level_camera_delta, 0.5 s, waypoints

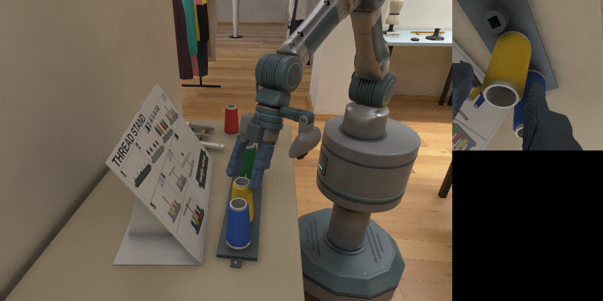R 54 431 576, -21 93 -29, 70 -6 -71, 55. Base. Camera 558, -1 51 86, 100 2 0

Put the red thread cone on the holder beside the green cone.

R506460595498505502516
